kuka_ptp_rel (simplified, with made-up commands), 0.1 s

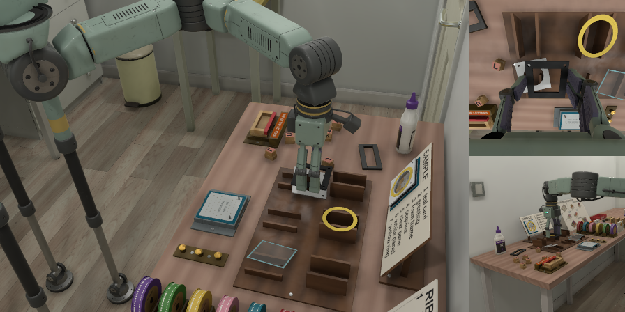R joints -52 97 92 91 83 87 -39, 780 59 768, 1 0 -100, -1 -100 0, 72. Torso joints 560. Base. Camera 906 -689 1391, -29 74 -61, 95 31 -7

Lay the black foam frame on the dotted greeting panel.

PTP_REL {A1 -1.35, A2 0.32, A3 -0.21, A4 4.32, A5 -0.11, A6 -0.39, A7 -2.95}
GRIP(71.5)
